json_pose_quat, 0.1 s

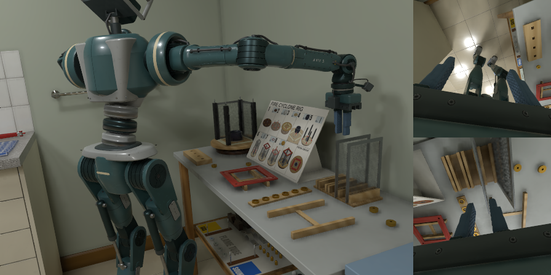R 214 -739 983, 1 0 -100, -63 -77 -1, 25. L 359 266 1166, 0 0 -100, 30 -95 0, 91. Base. Camera -938 -932 1251, 83 51 -23, 50 -86 -8
{"right": {"position": [0.214, -0.739, 0.983], "rotation": [0.002, -0.942, 0.337, -0.002], "gripper": 0.025}, "left": {"position": [0.359, 0.266, 1.166], "rotation": [0.001, -0.988, -0.153, -0.002], "gripper": 0.091}, "base": [0.000, 0.000, 0.000]}

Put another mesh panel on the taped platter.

{"right": {"position": [0.212, -0.742, 0.976], "rotation": [0.000, -0.941, 0.337, -0.003]}, "left": {"position": [0.359, 0.266, 1.165]}}
